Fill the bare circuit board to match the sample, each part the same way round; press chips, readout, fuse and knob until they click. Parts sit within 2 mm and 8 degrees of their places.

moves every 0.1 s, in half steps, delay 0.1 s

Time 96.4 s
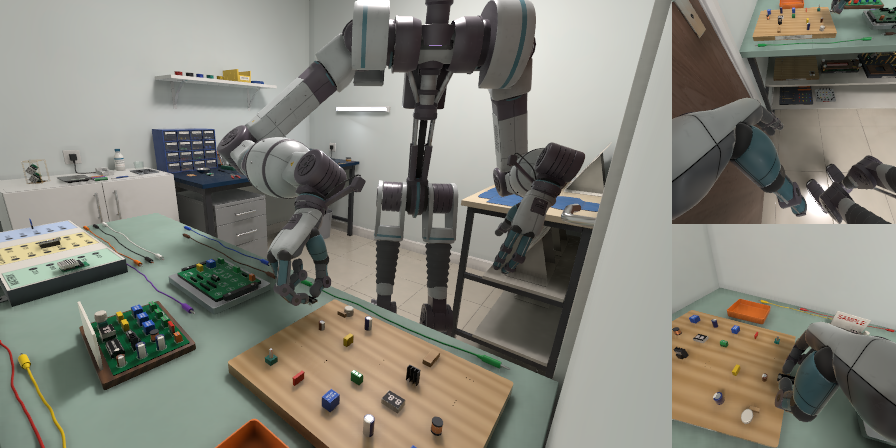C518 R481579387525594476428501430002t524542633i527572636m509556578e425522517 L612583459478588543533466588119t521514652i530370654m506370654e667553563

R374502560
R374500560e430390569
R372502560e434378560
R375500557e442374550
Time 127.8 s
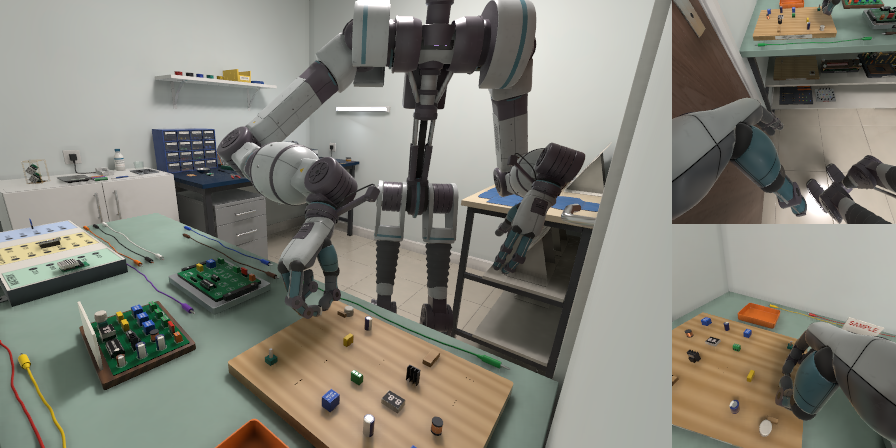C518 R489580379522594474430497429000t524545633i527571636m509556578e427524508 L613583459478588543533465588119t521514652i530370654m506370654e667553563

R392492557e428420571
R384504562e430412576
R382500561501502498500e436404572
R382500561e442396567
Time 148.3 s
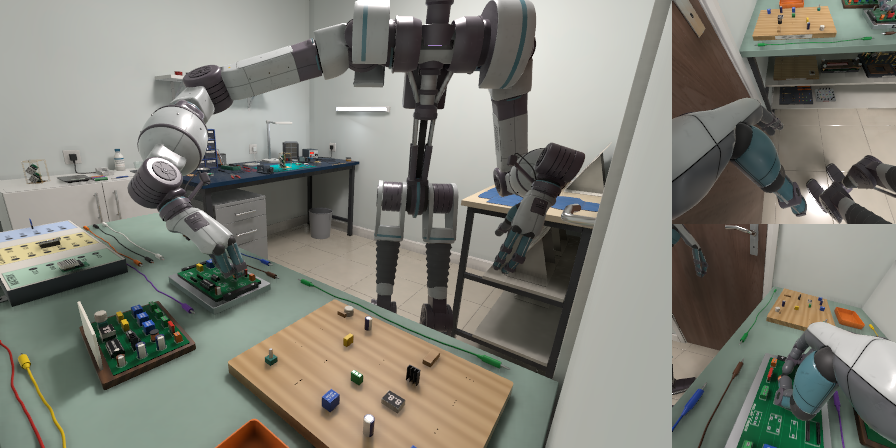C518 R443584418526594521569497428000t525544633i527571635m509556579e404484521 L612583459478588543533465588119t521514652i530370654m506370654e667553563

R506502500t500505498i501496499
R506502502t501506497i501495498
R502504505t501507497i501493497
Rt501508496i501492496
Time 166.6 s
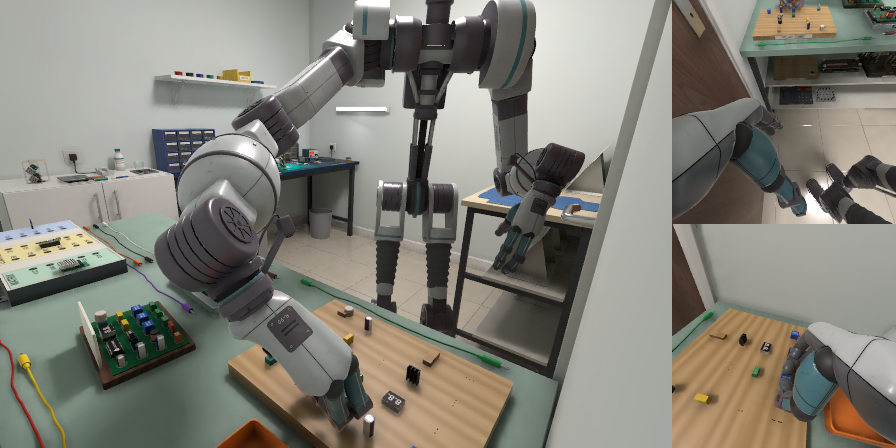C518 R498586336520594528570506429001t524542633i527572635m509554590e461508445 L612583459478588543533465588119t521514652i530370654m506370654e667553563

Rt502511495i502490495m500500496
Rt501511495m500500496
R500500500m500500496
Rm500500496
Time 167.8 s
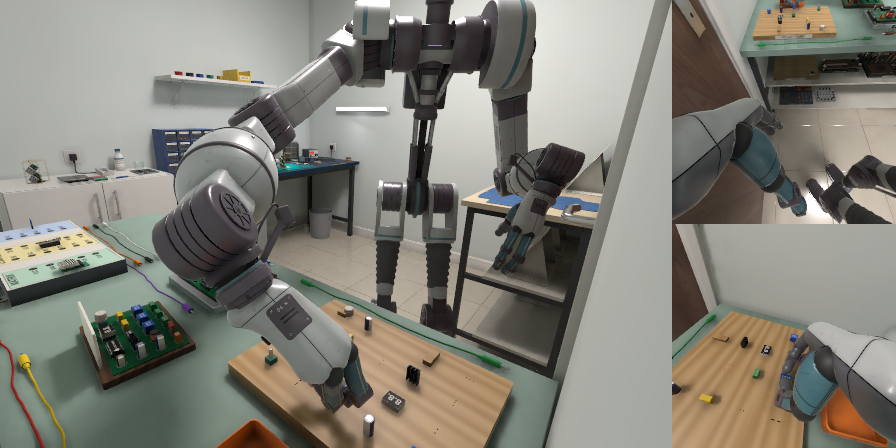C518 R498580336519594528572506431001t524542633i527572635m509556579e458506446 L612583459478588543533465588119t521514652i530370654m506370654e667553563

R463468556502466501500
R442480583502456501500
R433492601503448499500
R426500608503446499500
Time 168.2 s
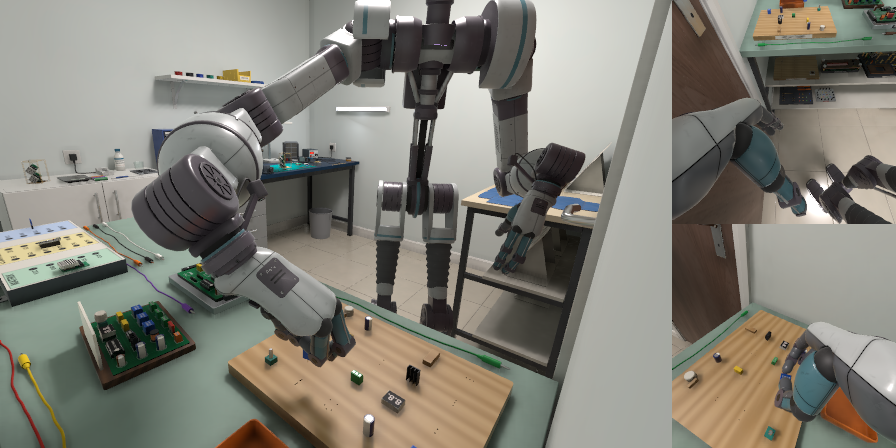C518 R487576352509594532588507454001t524542633i527572635m509556579e448504452 L612583459478588543533465588119t521514652i530370654m506370654e667553563

R428500607503444499500
R428500609504444500500e450488541
R428500609504444500500e449484542
R425500610504444500500e450484547
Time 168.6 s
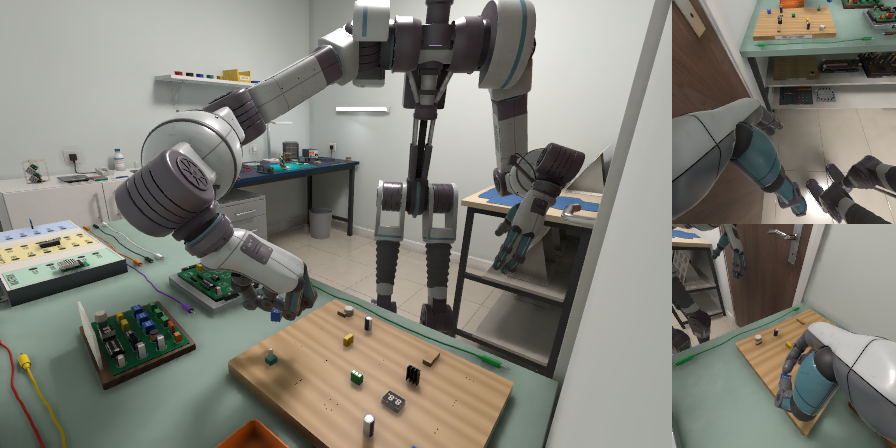C518 R472576374496594533599508491001t524542633i527572636m509556579e437502462 L612583459478588543533465588119t521514652i530370654m506370654e667553563

R427500611504444500500e453484550
R427500611504444500500
R427500611504446500500
R429502612504446501500
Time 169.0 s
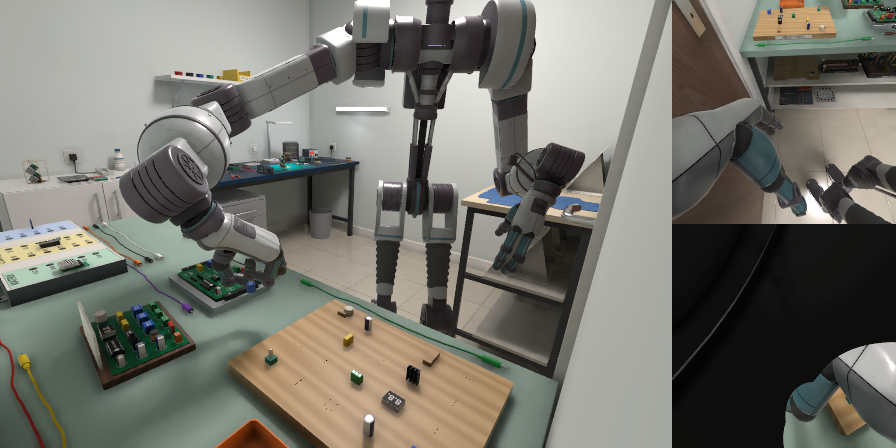C518 R457576396483594529595508529001t524542633i527572636m509556579e426499474 L612583459478588543533465588119t521514652i530370654m506370654e667553563

R429502610504446501500
R437500596504452500500
R447502580504460500500
R462506560502470501500e474478535
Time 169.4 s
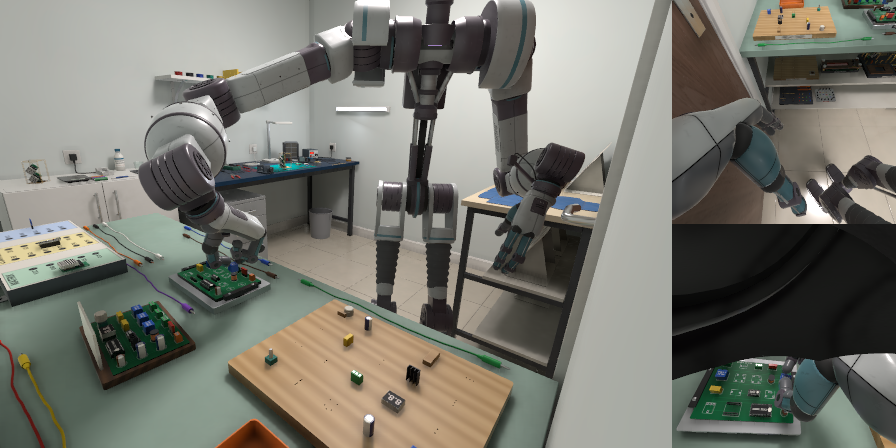C518 R444576416474594522580508559001t524542633i527572635m509556579e417494486 L612583459478588543533466588119t521514652i530370654m506370654e667553563

R472508545502478501500
R481510527502486501500
R490510515502492501500
R495508507502496501500
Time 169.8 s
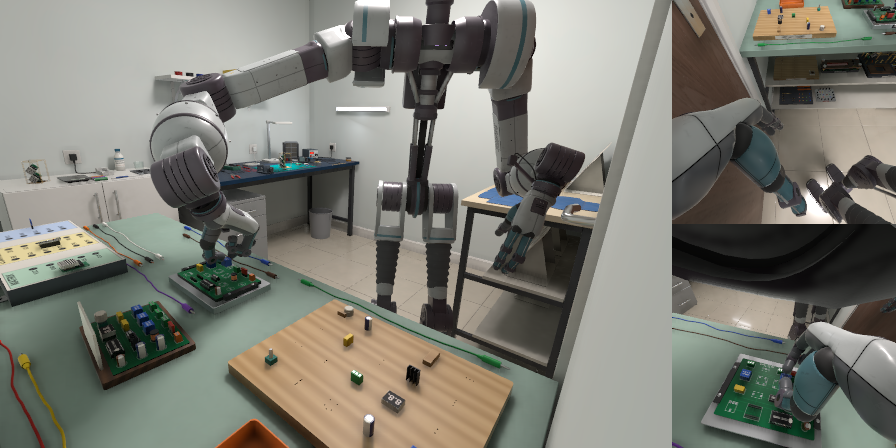C518 R439578422471594519572508568001t524542633i527572636m509556579e414492491 L612583459478588543533465588119t521514652i530370654m506370654e667553563

hold
hold
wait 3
R503498499
hold
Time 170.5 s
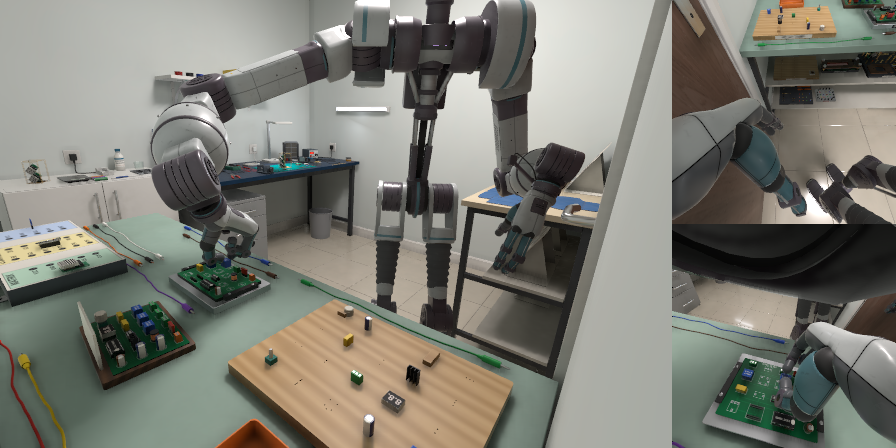C518 R439578422471594520572508569001t524542633i527572636m509556579e414492490 L612583459478588543533465588119t521514652i530370654m506370654e667553563

hold
hold
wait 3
R496508505
R493516508501500498500
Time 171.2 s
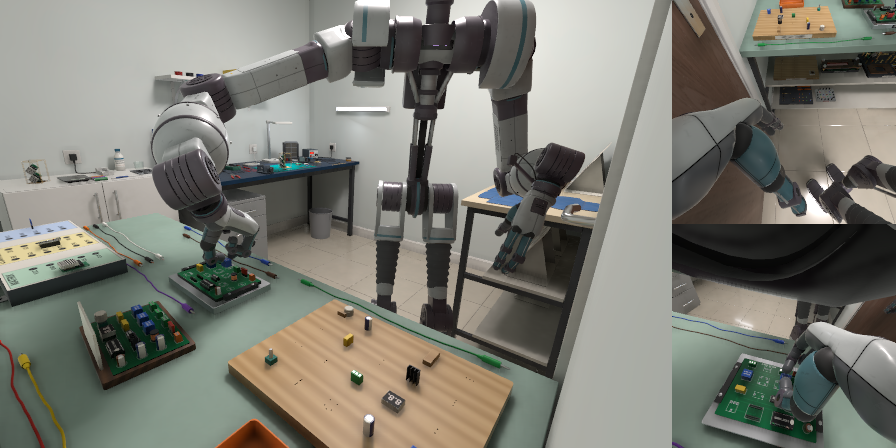C518 R439579423471594520572508569001t524542633i527572636m509556579e414492490 L612583459478588543533465588119t521514652i530370654m506370654e667553563

R493520508
R497518503
R499516502
R499512502
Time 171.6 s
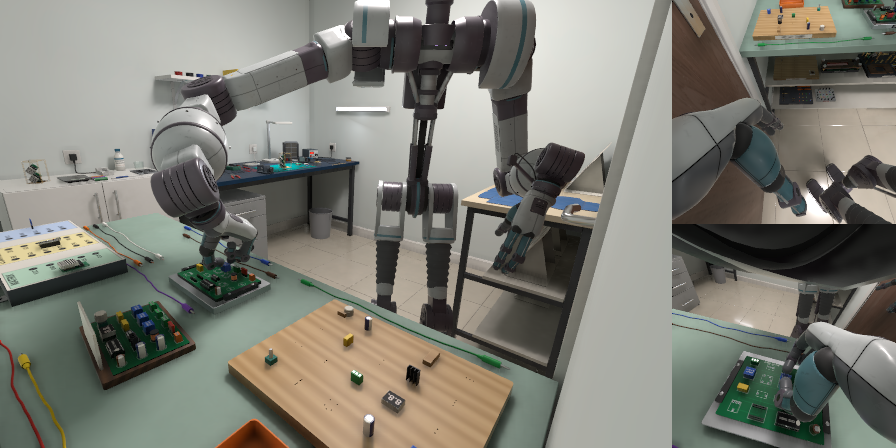C518 R438582424472594520572507569001t524542633i527572635m509556579e415494491 L612583459478588543533465588119t521514652i530370654m506370654e667553563

R500508500
R500506500
R500506500
R500506500
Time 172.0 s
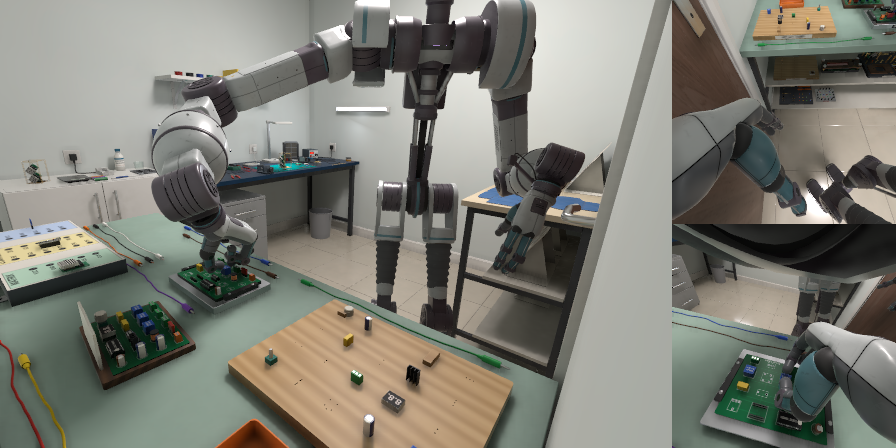C518 R438584424471594520572507569001t524542633i528572635m509556579e415494491 L612583459478588543533465588119t521514652i530370654m506370654e667553563

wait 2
Rt502511495
R499502502
R498502499
hold
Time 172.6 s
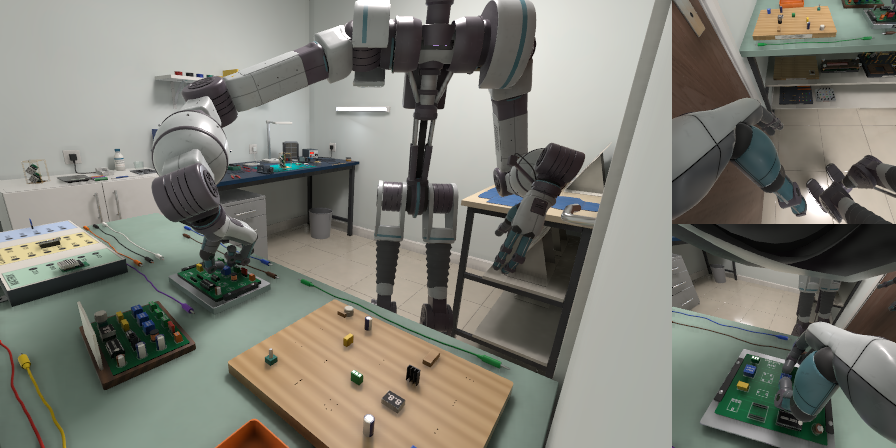C518 R438584424471594520572507569001t524542633i528572635m509556579e415494491 L612583459478588543533465588119t521514652i530370654m506370654e667553563

R501502496
hold
R503502499
R503502499
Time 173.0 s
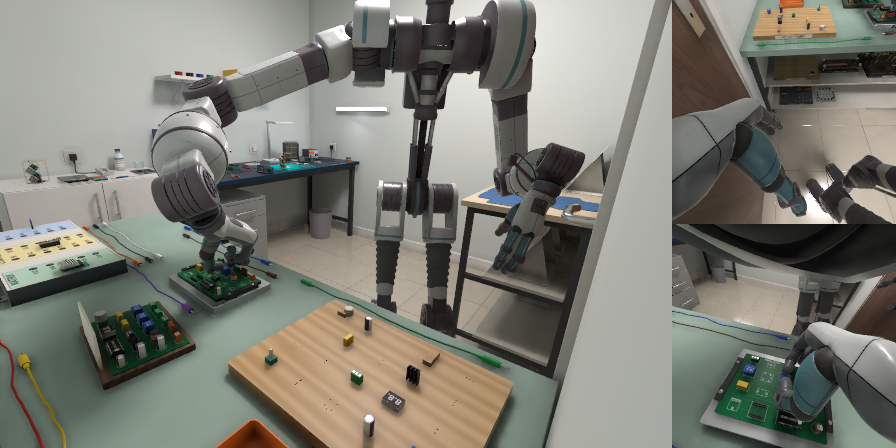C518 R438584423471594520572507569001t525542633i528572635m509556579e415494491 L612583459478588543533465588119t521514652i530370654m506370654e667553563

R504502501
hold
R501504503
R499502502
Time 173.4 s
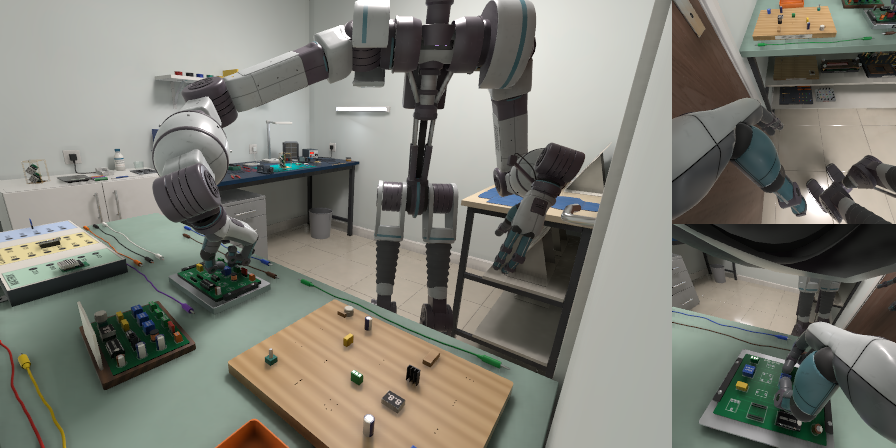C518 R438584424471594520572507569001t525542633i528572635m509556579e415494491 L612583459478588543533465588119t521514652i530370654m506370654e667553563

R497500501
R497500501
R498502499
R501502498
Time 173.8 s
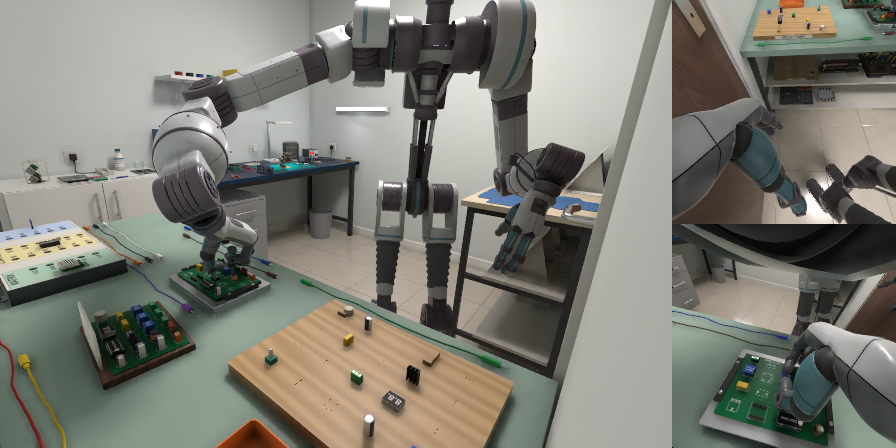C518 R438584424471594520572507569001t524542633i528572635m509556579e415494491 L612583459478588543533465588119t521514652i530370654m506370654e667553563

hold
hold
hold
R500502500t501506498i500495498
Rt500500499i500499500
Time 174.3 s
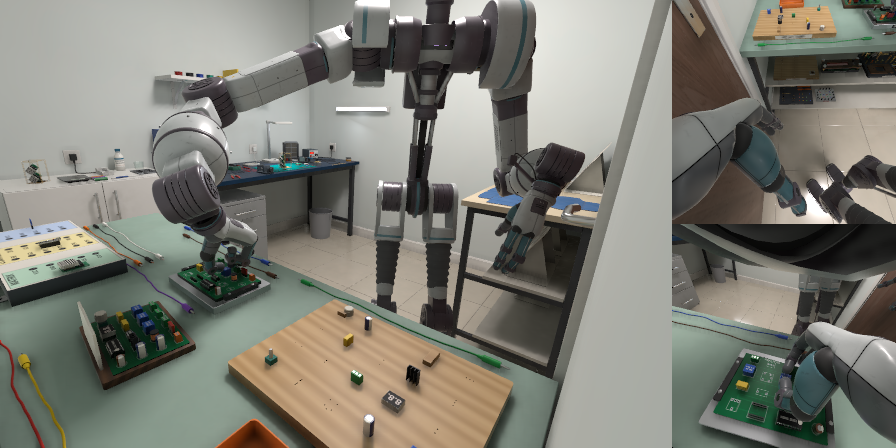C518 R438584424471594520572507569001t524542633i528572635m509556579e415495491 L612583459478588543533465588119t521514652i530370654m506370654e667553563

Rt500499500i500501500
hold
Rt500498500i500502500
Ri500503500m500499505
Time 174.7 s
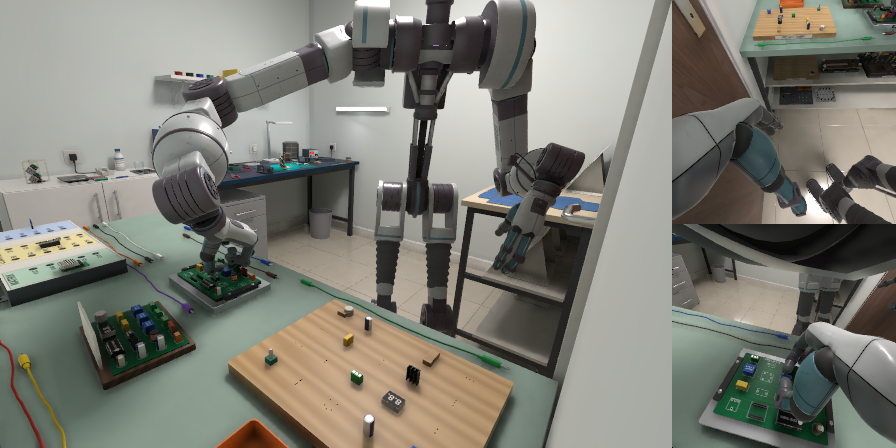C518 R438585424471594520572507569002t524542633i527573636m509556579e415495491 L612583459478588543533465588119t521514652i530370654m506370654e667553563

Rt500499500i499503500m500500507
Rm500499507
R499498502
R499496502
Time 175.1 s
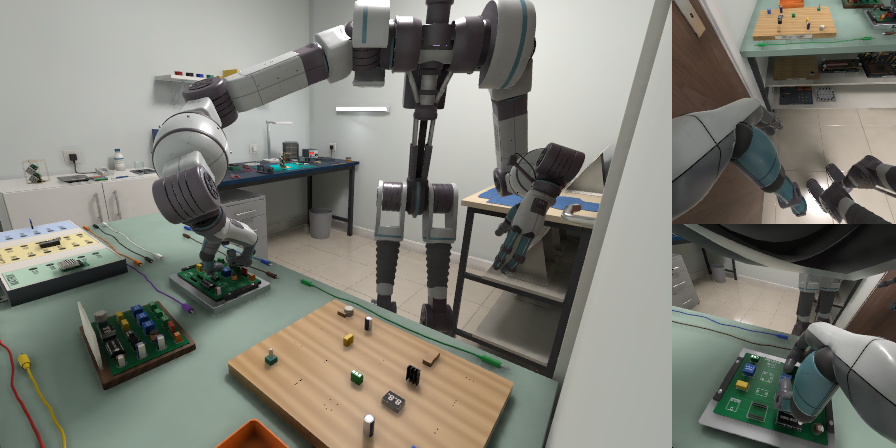C518 R438585424471594520572507569005t524540633i527576635m509555586e415495491 L612583459478588543533465588119t521514652i530370654m506370654e667553563

R500492500m500500501
R501488498t500499500i500501500m500500504
R506480490498500499500m500500505
R511474476497500497500
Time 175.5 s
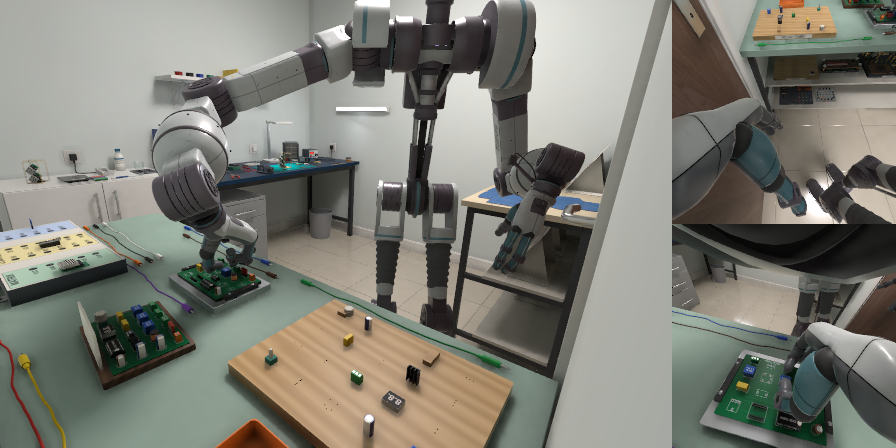C518 R438583424472594520572507569005t524540633i526577636m509554589e415494491 L612583459478588543533465588119t521514652i530370654m506370654e667553563

R524478454496500494500m500500502
R538488431494500493500
R551496406491498490500m500500501
R557498391489498489500e549518423
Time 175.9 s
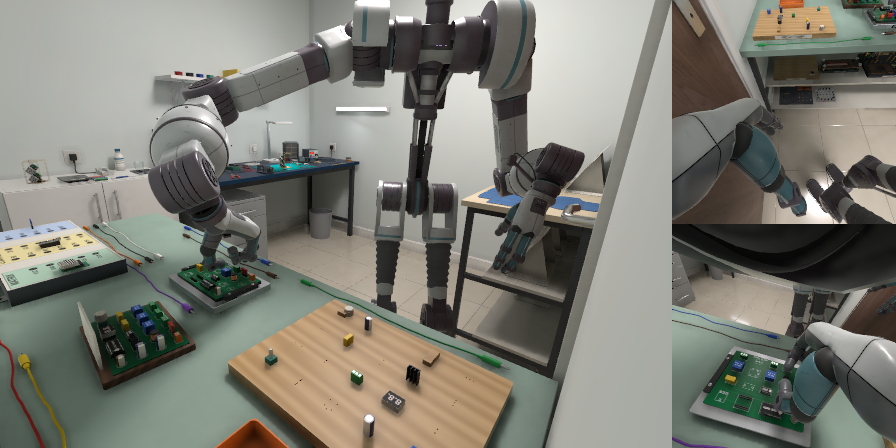C518 R444579413476596516572507569006t524539633i526577636m509554592e420496482 L612583459478588543533465588119t521514652i530370654m506370654e667553563

R561498386489498489500e556516417
R561498386489500489500e562514417
R563500387487500489500e569514417
R562498385487498489500e573508417
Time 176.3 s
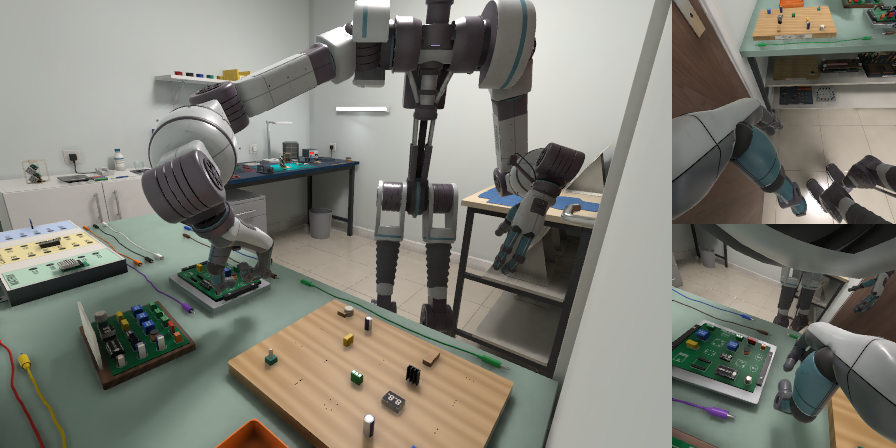C518 R457579389484598510572505569006t524539633i526577636m509554593e433500464 L612583459478588543533465588119t521514652i530370654m506370654e667553563

R561500386487498489500e578504415
R561502388487498489500e582500416
R554500401488500491500
R545502419490500492500
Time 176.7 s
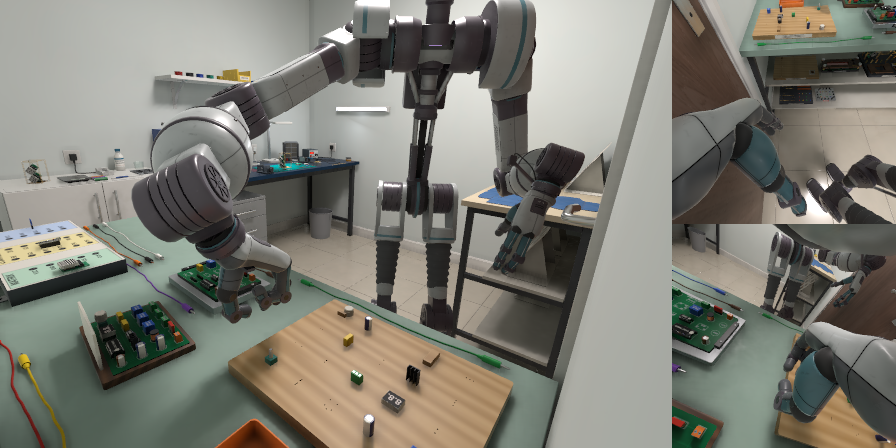C518 R470579366493600502572504569006t524539633i526577636m509554593e450500447 L612583459478588543533465588119t521514652i530370654m506370654e667553563

R531508441491500495500
R521510457493498497500
R511514476494498498500
R505516487
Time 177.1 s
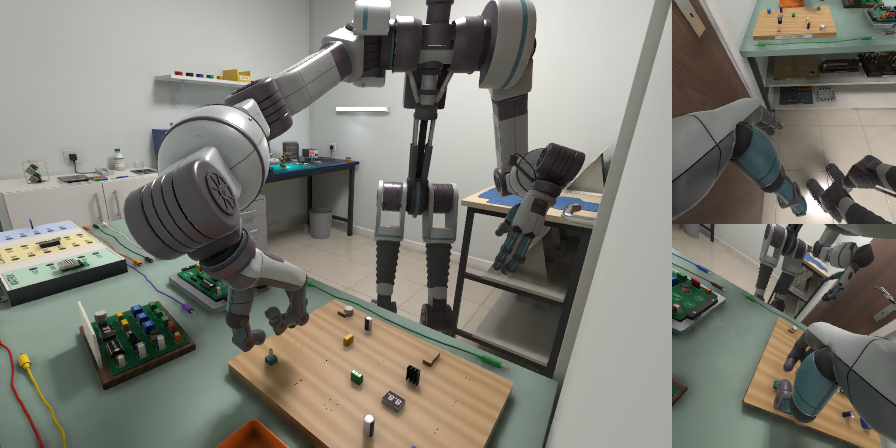C518 R476580354497600498572504569006t524539633i526577636m509554593e461499439 L612583459478588543533465588119t521514652i530370654m506370654e667553563

R500510496
hold
R500500500
hold
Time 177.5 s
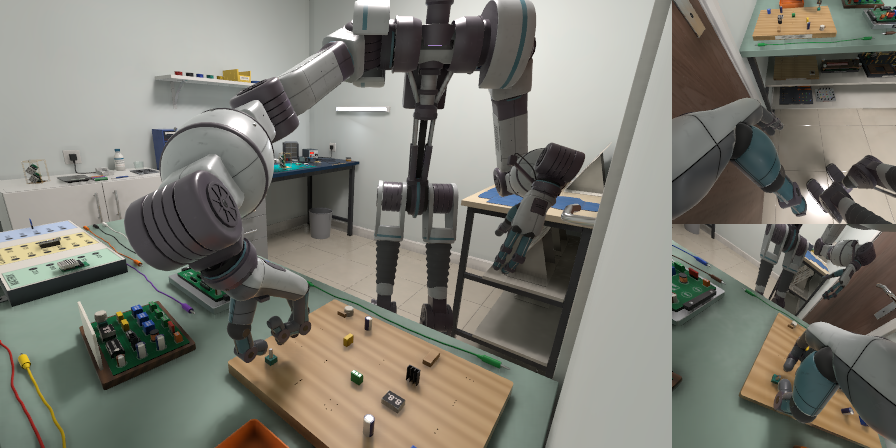C518 R477582353497600497572504569006t524539633i526577636m509554593e462499439 L612583459478588543533465588119t521514652i530370654m506370654e667553563

hold
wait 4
R497502507
R493504512
R492508514
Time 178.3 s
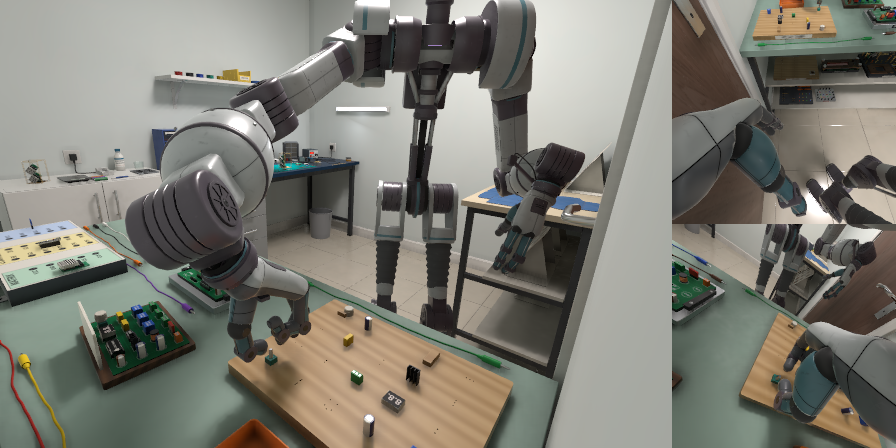C518 R476582354497600497572504569006t524539633i526577636m509554593e460500440 L612583459478588543533465588119t521514652i530370654m506370654e667553563

R495508509
R498514506
R500520500
R500522500
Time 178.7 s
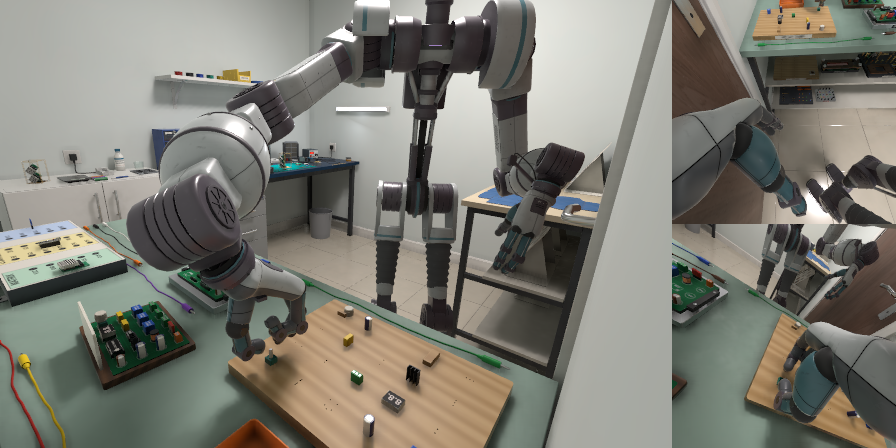C518 R475585356497600497572504569006t524539633i526577636m509554593e460501441 L612583459478588543533465588119t521514652i530370654m506370654e667553563

R500518500t500502500i500498500
R500510500t500505500i501495500
R500506500i501495500
Rt500504500i501495500
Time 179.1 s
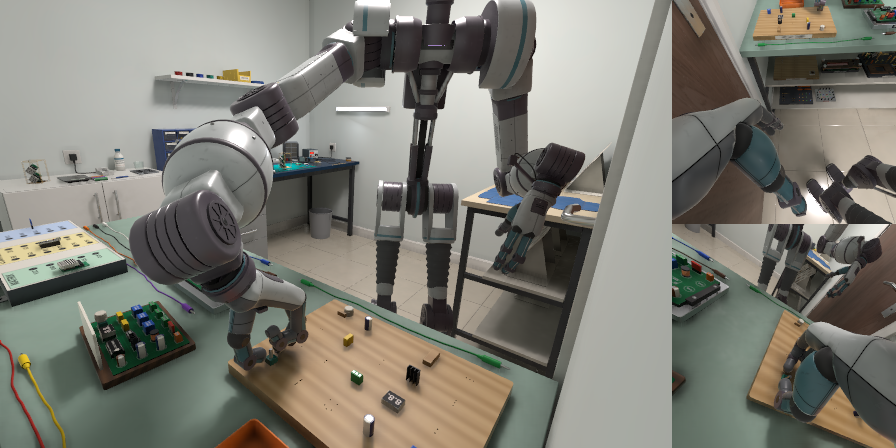C518 R475588356497600497572504569001t524542633i527574636m509554593e461502440 L612583459478588543533465588119t521514652i530370654m506370654e667553563

Rt500503500i500495500
Rt500500499i500498499
Rt501505496i501495496m500500497
Rt502509494i502491494m500499496
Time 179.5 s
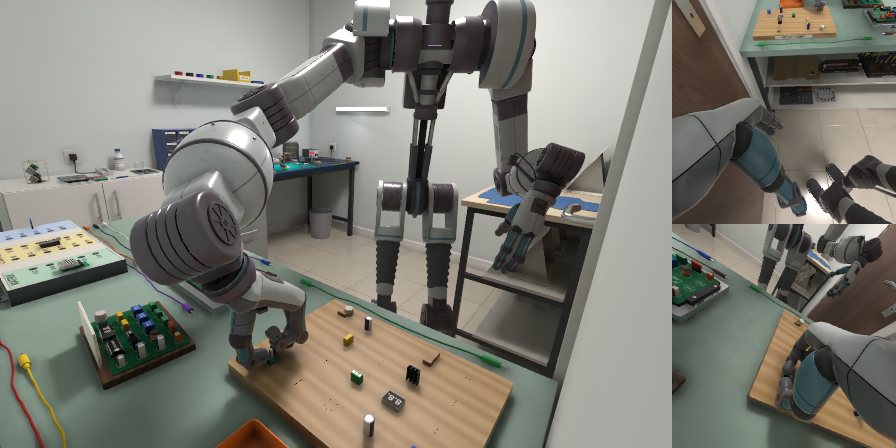C518 R475588356497600497572504569000t524543634i527571636m509554593e461502440 L612583459478588543533465588119t521514652i530370654m506370654e667553563

Rt502510495m500500496
Rt501511495i501490495m500500496
Rm500500496
Ri502490495m500500496
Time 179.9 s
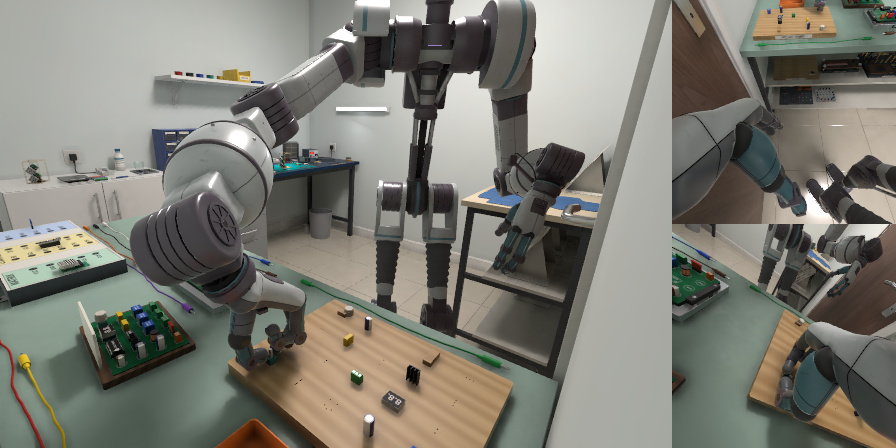C518 R475588356497600497572504569000t524543633i527571636m509554587e461502440 L612583459478588543533465588119t521514652i530370654m506370654e667553563

Rm500500496
hold
R500498500t502511495m500500496
R500494500
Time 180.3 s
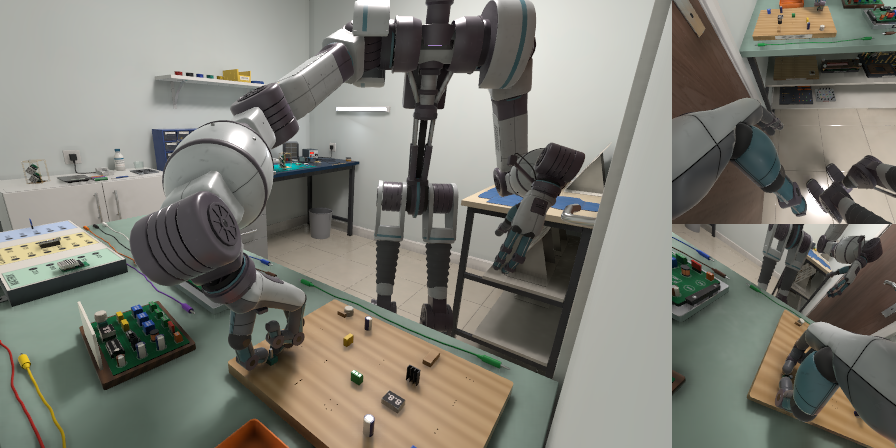C518 R475588356497600497572504569000t524543633i527571636m509554582e461502440 L612583459478588543533465588119t521514652i530370654m506370654e667553563

R500490500
R500486500m500502498
R503478497
R507470492
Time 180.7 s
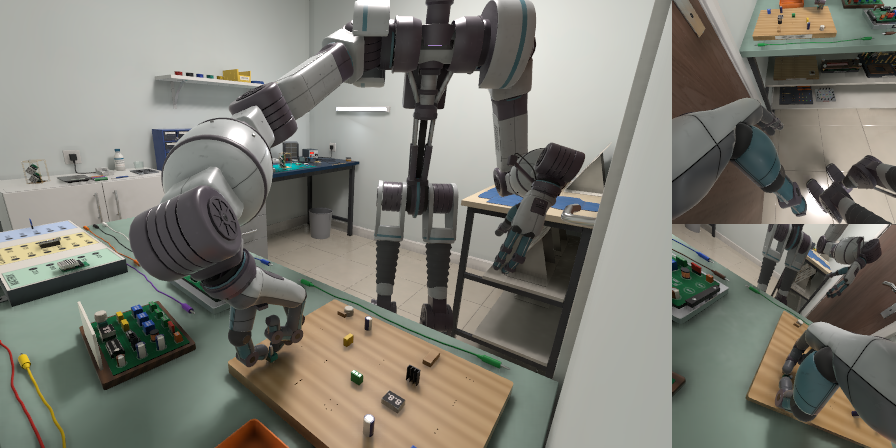C518 R475586356497600497572504569000t524543633i527571636m509555579e460501441 L612583459478588543533465588119t521514652i530370654m506370654e667553563

R511470487
R515478484
R517488485
R513492488
